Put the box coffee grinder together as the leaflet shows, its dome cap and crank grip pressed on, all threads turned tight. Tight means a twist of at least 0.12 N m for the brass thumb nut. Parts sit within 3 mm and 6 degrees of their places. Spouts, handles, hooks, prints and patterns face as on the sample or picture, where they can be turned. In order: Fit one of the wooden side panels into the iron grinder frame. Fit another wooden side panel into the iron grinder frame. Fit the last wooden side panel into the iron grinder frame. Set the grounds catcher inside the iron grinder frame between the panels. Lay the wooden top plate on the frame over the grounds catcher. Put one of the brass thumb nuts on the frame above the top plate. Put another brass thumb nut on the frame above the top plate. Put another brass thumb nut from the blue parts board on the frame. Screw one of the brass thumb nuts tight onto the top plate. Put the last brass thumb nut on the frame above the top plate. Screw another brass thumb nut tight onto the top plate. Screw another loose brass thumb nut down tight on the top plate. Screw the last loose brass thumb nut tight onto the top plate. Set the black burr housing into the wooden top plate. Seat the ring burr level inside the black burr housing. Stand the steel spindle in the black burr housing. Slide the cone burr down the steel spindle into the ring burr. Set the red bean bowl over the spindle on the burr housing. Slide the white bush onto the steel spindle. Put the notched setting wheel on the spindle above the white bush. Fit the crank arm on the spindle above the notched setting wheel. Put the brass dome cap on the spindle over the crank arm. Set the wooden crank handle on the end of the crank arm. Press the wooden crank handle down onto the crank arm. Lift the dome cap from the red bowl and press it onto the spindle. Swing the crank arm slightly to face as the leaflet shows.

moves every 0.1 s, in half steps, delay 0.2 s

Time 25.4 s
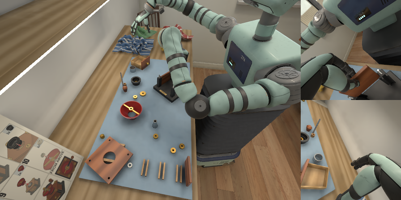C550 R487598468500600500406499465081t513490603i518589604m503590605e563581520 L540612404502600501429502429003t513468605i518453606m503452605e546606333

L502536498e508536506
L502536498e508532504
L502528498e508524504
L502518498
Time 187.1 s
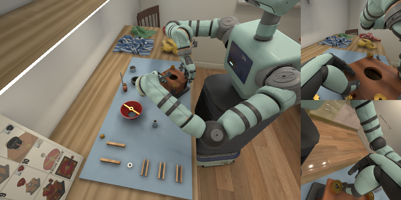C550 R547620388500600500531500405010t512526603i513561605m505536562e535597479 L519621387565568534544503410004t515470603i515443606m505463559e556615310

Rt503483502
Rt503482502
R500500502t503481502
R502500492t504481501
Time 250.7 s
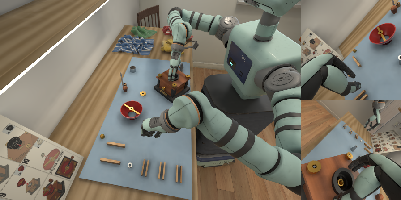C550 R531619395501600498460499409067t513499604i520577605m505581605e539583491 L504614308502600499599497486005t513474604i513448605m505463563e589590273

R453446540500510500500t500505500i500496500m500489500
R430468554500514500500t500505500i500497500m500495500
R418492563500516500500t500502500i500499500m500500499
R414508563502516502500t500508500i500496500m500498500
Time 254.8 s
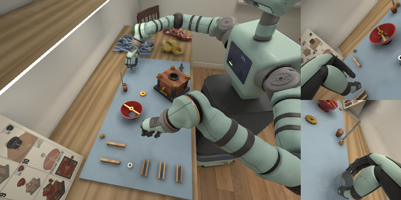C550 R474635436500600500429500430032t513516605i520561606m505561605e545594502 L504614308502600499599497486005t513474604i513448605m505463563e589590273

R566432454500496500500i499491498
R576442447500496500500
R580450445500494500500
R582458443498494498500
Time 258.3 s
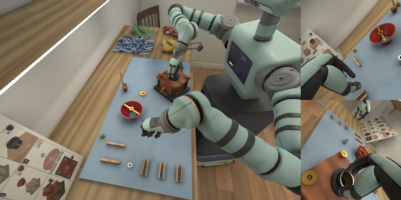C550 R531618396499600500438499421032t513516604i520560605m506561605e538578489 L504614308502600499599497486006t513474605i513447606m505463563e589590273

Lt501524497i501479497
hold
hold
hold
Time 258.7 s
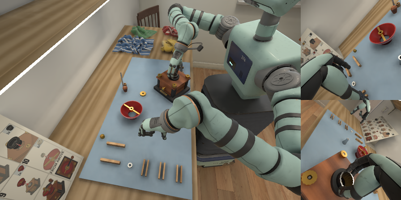C550 R531618396499600500438499421032t513516604i520560605m506561605e538578489 L504614308502600499599497486054t512505605i512414605m505463563e589590273

hold
Rt501513498i499493499m500494498 L500480506t500498501i500503501
R502496502t500504500i500498500m500498500 L496462514504498500500t500493501i500508499
R500482504500502500500t500499500i500501500m500501500 L487450534512498502500t500490498i500512493
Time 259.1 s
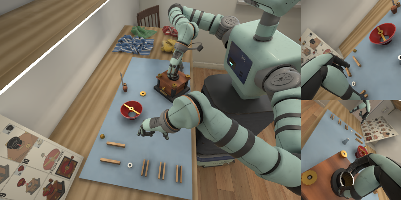C550 R531618396499600500438499421032t513516604i520560605m506561605e538578489 L504614308502600499599497486059t513510603i513413604m505463563e589590273

R496466512t500499500i500501500 L476448557520498501500t500489494i500511489
R479468541500508500500t500499500i500502500m500502500 L467458575528496501500i500510487
R460480569500514500500t500498500i500502500m500502500 L461470589532494501500i500510492
R451494586500518500500t500495500i500506500m500506500 L459480595534494501500t497501492i501510496
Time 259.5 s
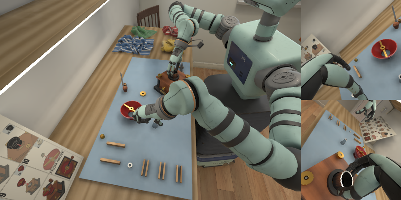C550 R530615396500600500438500422035t513514605i521562606m506562606e539576489 L500605315502600508599499487044t512501602i513426599m505463563e583587276

R447502594500520500500i500507500m500506500 L459488597534496501500i501510499
R445504594500520500500 L459494595536496501500t499500488i501505500
R445506592500520502500 L459498593536496501500t500494492i501505500
R445508590502520502500 L459504593536494501500t500490495i500504500
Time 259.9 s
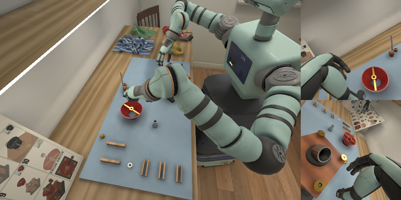C550 R518614416500600499427500432045t513510605i521568606m506568606e548575504 L490600339502593536600501491029t513493597i514440591m505463563e571590284

R447508590502520500500 L459506593536494501500t500490497
R447510592500520500500 L459508593536496501500t501491499i500502500e456544562
R445510592500520500500 L459510593534496499500t500498500
R445510590502520500500 L459514593534496499500t500500499i501504499m500500498
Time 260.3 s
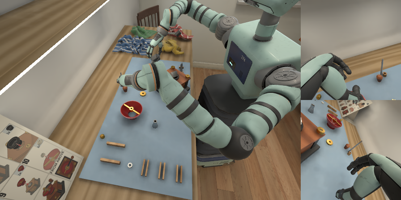C550 R506616437500600500417500444047t513509605i521570606m506569606e558576515 L480601360501580560600502495017t513484591i514444591m505463563e561596294

R447510588502520502500 L459518591536496499500t500500499i500500501m499500500
R451510584502518502500 L459524589536494499500t501496500
R458508573500516500500 L461530587534494499500i500498500m500500501
R468504555500512500500 L465538577530496501500t500498500i500500499
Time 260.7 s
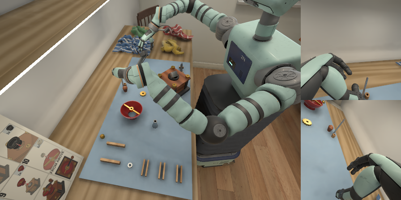C550 R493619457500600500410500457047t513509605i521570606m506569606e565577521 L471604382501562578600501498014t514481590i515445592m505463562e553605309

R479502537502508502500 L472544565526498501500t500499499i500503498m500500499
R493498516 L483542539516498499500t500499500i499500500m501500500
R500496502 L494534514508498500500t500498500i500501500m500500499
R504494496500502500500 L500518502t500499500i500499501m500500501
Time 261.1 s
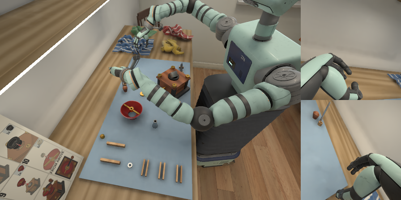C550 R487621468500600500407500464047t513509605i521570606m506569606e567578522 L463613399501545590600499500011t514478590i515446591m505463562e550613325

hold
R502496498
hold
hold
hold
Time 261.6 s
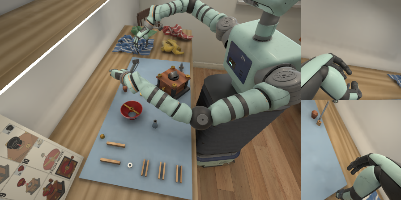C550 R487621468500600500406500465047t513509605i521570606m506569606e567578522 L462616400500543590600500500010t514477590i515445592m505464563e550616328

R504496496 L504496496
R504496494 L506496494
hold
hold
hold
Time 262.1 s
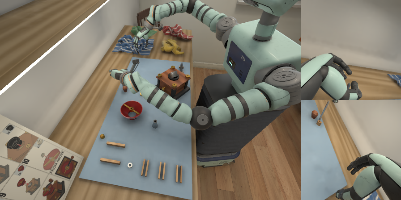C550 R487621468500600500406500465047t513509605i521570606m506569606e567578522 L462616400500543590600500500010t514477590i515445592m505464563e550616327

R512492486496500498500t500498500i499502500m500503500
R521488471492498496500
R530482455486498492500
R542476439478498491500
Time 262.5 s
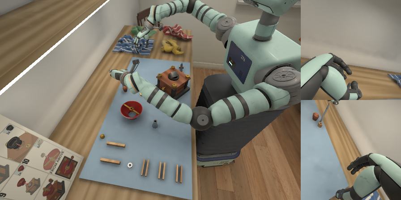C550 R488620466501600498407500464049t513509605i520571606m506570606e567578522 L462616400500543590600500500010t514477590i515445592m505464563e551616327

R550474428476498489500
R551472424474496487500
R553472422472496487500
R553472422472498489500 L502496498
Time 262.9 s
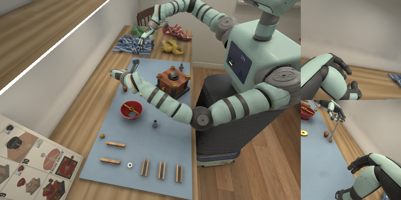C550 R497616452509598482407501463051t513508605i520572606m506572606e567577522 L462616399500543590600500500010t514477590i515445592m505464563e551616327

R553474420472498489500
R553474420472496487500
R553478420472496489500
R555482418472496489500e477508485
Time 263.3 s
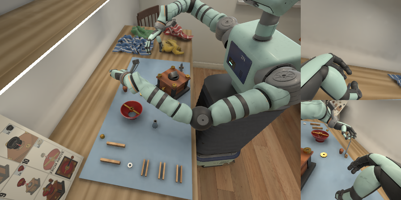C550 R509610434518591462408501461051t513508605i520572606m506572606e565577521 L462616399500543590600500500010t514477590i515445592m505464563e550616327

R555488418474498489500e473508481
R553494418476498491500
R547506424480498493500
R540516435486498494500
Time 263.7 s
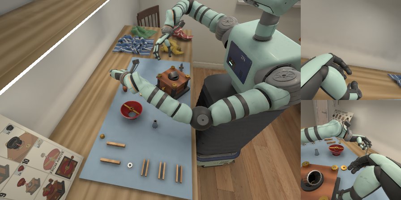C550 R521607416525580445409500459051t513508605i520572606m506572606e561578518 L462616399500543590600500500010t514477590i515445592m505464563e550616327

R528518453492498496500
R517516471
R510510486498500500500
hold
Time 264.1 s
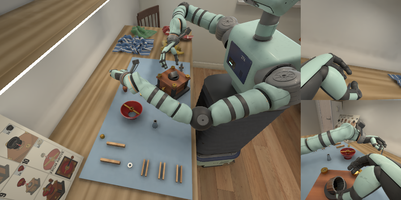C550 R528610403529573439410500457051t513508605i520572606m506572606e554583513 L462616399500543590600499500010t514477590i515445592m505464563e550616328

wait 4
R502498500
hold
hold
R506508492
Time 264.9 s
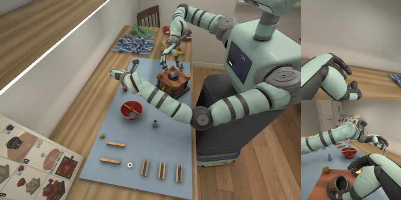C550 R528612402529573438410500457051t513508605i520572606m506572606e553584512 L462616399500543590600500500010t514477590i515445592m505463563e550616327

R509518484
R511522482
R509520484
R508510490
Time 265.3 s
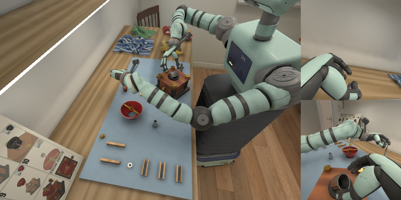C550 R529615400529573438410500457051t513508605i520572606m506572606e552586511 L462616399500543590600500500010t514477590i515445592m505464563e550616327

hold
hold
Rt500503500i500498500m500497500
Rt500505500i500496500m500495500
Rm500495500
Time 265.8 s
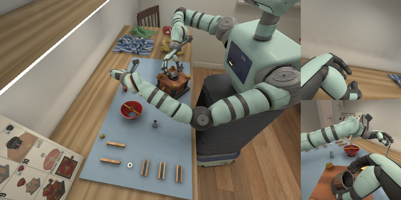C550 R530617398529573438410500457051t513508605i520572606m506572606e550589509 L462616399500543590600500500010t514477590i515445592m505464563e550616327

Rt499504500i500496500m500494500
Rt499504500i500495500m500494500
Rt500504500m500494500
Rt500504500i500495500m500494500
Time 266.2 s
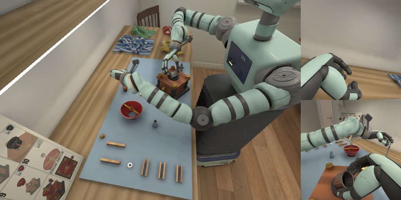C550 R530617398529573438410500457042t513512605i520568606m506566606e550589509 L462616399500543590600500500010t514477590i515445592m505464563e550616327

Rt500504500i500494500m500499500
Rt500499500i500494500
Rt500503499i500498499m500496498
Rt501510498i500496499m499493498
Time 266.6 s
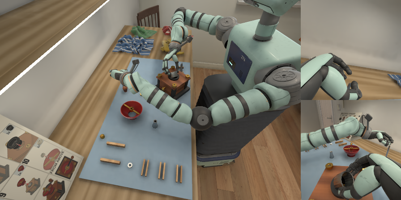C550 R530617398529573438410500457034t513515605i520562606m506562606e550589509 L462616399500543590600500500010t514477590i515445592m505464563e550616327

Rt501514498i500495499m499492498
Rt501513498
Ri499494499
hold
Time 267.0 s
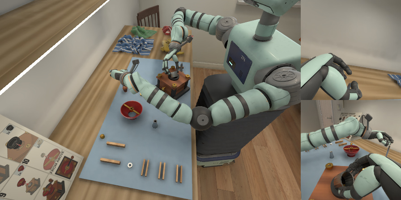C550 R530617398529573438410500457032t513516604i520561605m505561605e550589509 L462616399500543590600500500010t514477590i515445592m505464563e550616327

hold
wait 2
R502492498506500502500
R504486498512500506500
R504480496520498509500
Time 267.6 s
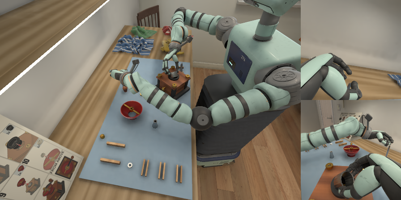C550 R530617398529573438410500457032t513516605i520561606m505561605e550589509 L462616399500543590600500500010t514477590i515445592m505463563e550616327

R504478494526498513500
R506480492531498515500
R506486490533498515500t500513497i499493498m501493498
R506490490533498515500t500515497m501492498
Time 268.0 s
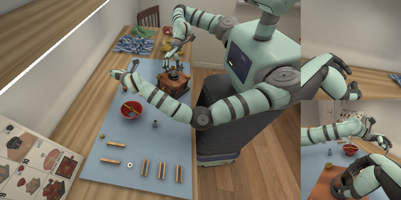C550 R530614398524583450410500457032t513516605i520561606m505561605e547582505 L462616399500543590600500500010t514477590i515445592m505464563e550616327

R506492490533498515500t500517496i499492498m500491497
R506494492533498515500
R506496492533498515500
R506496492531500515500
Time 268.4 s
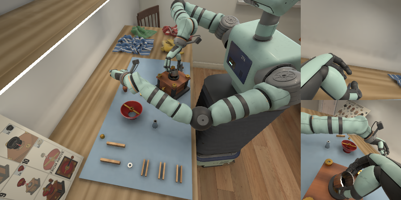C550 R530613397515595472411501455032t512516605i520561605m506561605e542573495 L462616399500543590600500500010t514477590i515445592m505463563e550616327

R506498492528500513500
R506498494522498509500
R504498496514498506500
R504498498506500504500
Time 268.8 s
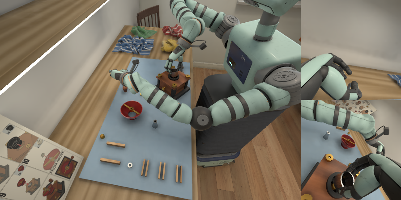C550 R531613396505600495411502455032t512516604i520561605m505560605e539564483 L462616399500543590600500500010t514477590i515445592m505464563e550616327

hold
hold
R502496500500494500500
R502496500500486500500
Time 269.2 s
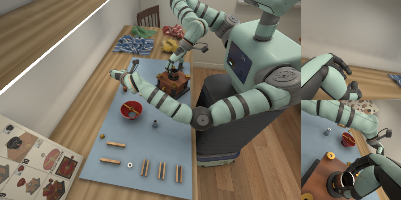C550 R531613396502600502411502455032t512516604i520561605m505560605e539561479 L462616399500543590600500500010t514477590i515445592m505464563e550616327

R502498500502480502500
R502498500502474502500
R504498500502470502500
R504498500502472502500
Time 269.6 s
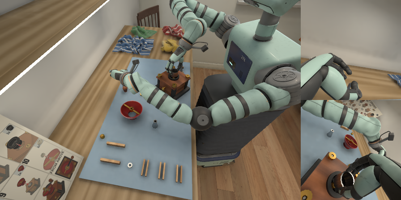C550 R531613396501600503416502447032t512516604i520561605m505560605e539563481 L462616399500543590600500500010t514477590i515445592m505464563e551616327

R502496500500478500500
R502496500500486500500
hold
R504498498500498500500 L504496500
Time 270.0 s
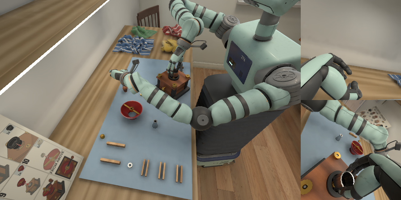C550 R531613396499600504428502431032t512516604i520561605m505560605e539568484 L462616399500543590600500500010t514477590i515445592m505464563e551616327

hold
hold
R502498500
R502502500
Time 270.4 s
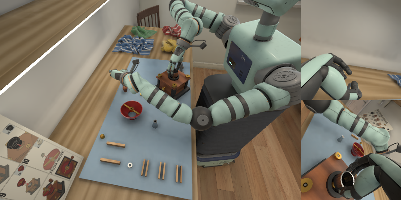C550 R531613396499600504430502428032t512516604i520561605m505560605e539568485 L462616399500543590600500500010t514477590i515445592m505464563e551616327

R502504500
R502506500
R504508500
R504508500
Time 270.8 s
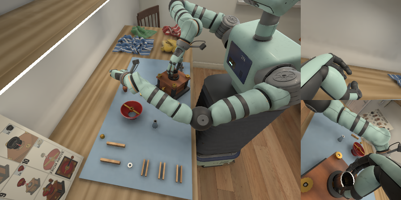C550 R531614396499600504430502428032t512516604i520561605m505560605e538569485 L462616399500543590600500500010t514477590i515445592m505464563e551616327

R502506500
R502506500
R502508500
R502508500
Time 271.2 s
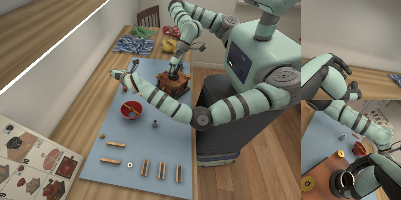C550 R531617396499600504430502428032t512516604i520561605m505560605e538570485 L462616399500543590600500500010t514477590i515445592m505464563e551616327

R502506500
Rt502517496
hold
hold
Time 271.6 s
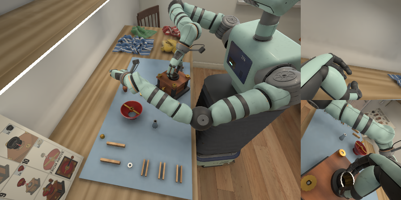C550 R531618396499600504430502428032t512516604i520561605m505560605e538572485 L462616399500543590600500500010t514477590i515445592m505464563e551616327

R502492500
R502482500
R502476500
R504478500
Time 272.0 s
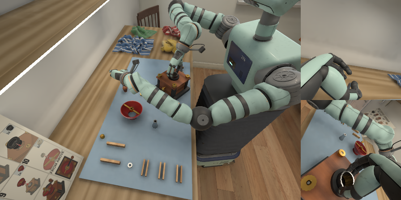C550 R531618396499600504430502428032t513516604i520561605m505560605e538572485 L462616399500543590600499500010t514477590i515445592m505464563e551616328

R504480500
R502480500
hold
hold
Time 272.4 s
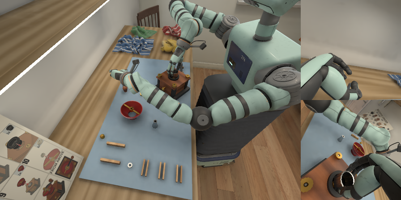C550 R531613396499600504430502429032t513516604i520561605m505560605e538569485 L462616399500543590600500500010t514477590i515445592m505464563e551616327

hold
R504496500500506500500
R502496500500514500500
R502498500500520500500
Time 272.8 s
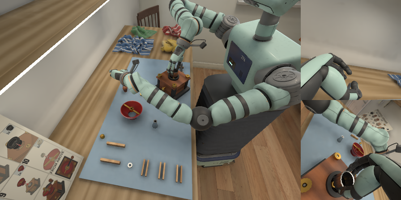C550 R531613396499600504430502429032t513516604i520561605m505560605e539568485 L462616399500543590600500500010t514477590i515445592m505464563e551616327

R502498500500526500500
R502498500500530500500
R502498498500528500500
R502498498502522500500
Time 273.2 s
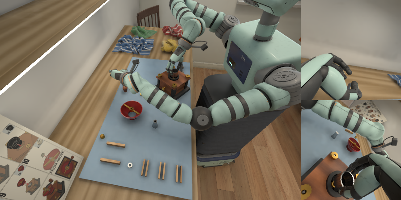C550 R531613396500600504420502440032t513516604i520561605m505560605e539565482 L462616399500543590600500500010t514477590i515445592m505464563e551616327

R502498500502514500500
R504498500500508500500
Rt501517496m501492498
hold
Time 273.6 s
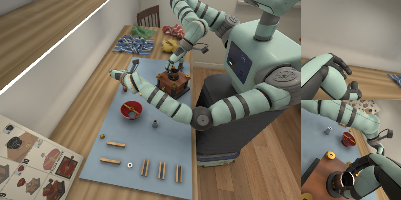C550 R531613396501600504411503454032t513516604i520561605m505560605e539560478 L462616399500543590600500500010t514477590i515445592m505464563e551616327

hold
hold
R502496500500494500500
R502496500500486502500
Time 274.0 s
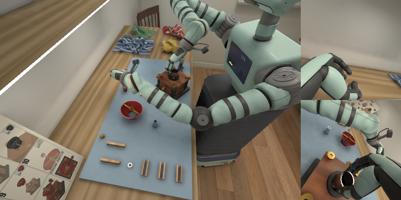C550 R531613396501600504411503455032t513516604i520561605m506561606e539560478 L462616399500543590600500500010t514477590i515445592m505464563e551616327

R502496500500478502500
R502496500500472502500
R502498502500470502500
R504498502502472502500
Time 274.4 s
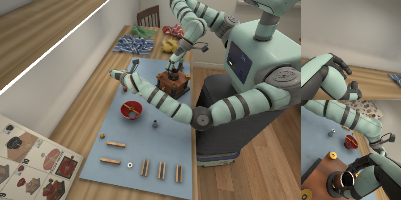C550 R531613395500600504415502447032t513516604i520561605m506561606e539562480 L462616399500543590600500500010t514477590i515445592m505464563e551616327

R504498500502478500500
R502496498500484500500
hold
hold
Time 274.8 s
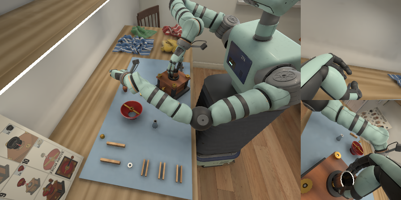C550 R531613396498600505428502431032t513516604i520561605m506561606e539567484 L462616399500543590600500500010t514477590i515445592m505464563e551616327

hold
R502500500
R502504500
R504506500
R504506500
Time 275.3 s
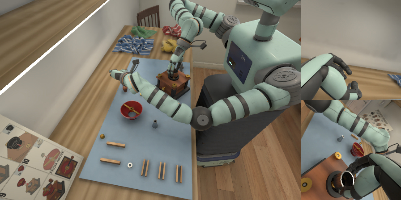C550 R531613396498600505430502428032t513516604i520561605m506561606e539568484 L462616399500543590600500500010t514477590i515445592m505464563e551616327

R502508500
R502508500
R502506500
R502506502
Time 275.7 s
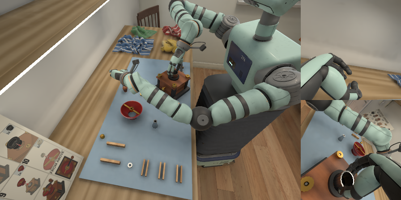C550 R531615396498600505430502428032t513516604i520561605m506561606e538569484 L462616399500543590600500500010t514477590i515445592m505464563e551616327

R502508502
R502508500
R502504500
R504502500
